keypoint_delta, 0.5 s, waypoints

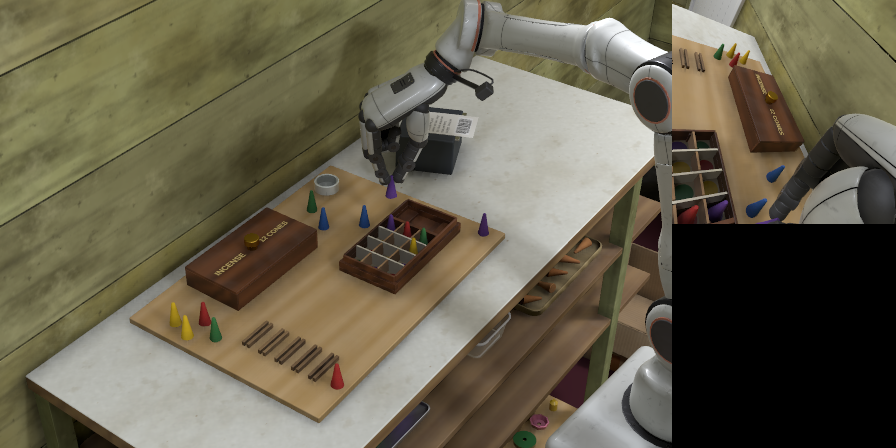R 74 1069 1602, -5 100 -1, -98 -5 -18, 0, tips 22 53 176, 23 77 178, 9 62 93, -14 58 83, -30 58 75. Camera 1182, -1 59 81, 100 2 0

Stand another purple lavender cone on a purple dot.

R511491387501501500500501500t502516495i503483494m500502496r499502496l500502497
